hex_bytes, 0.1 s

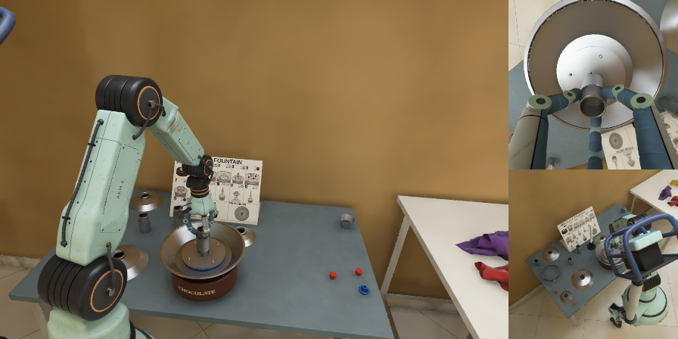R -151 697 855, 3 100 -2, -39 3 92, 37, tips 0 -27 146, 25 8 146, -20 17 147. Base. Camera 913, 2 47 88, 100 -4 0

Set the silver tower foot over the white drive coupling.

800800800800800800ABD8007CB80182481E8027C4816803800800800
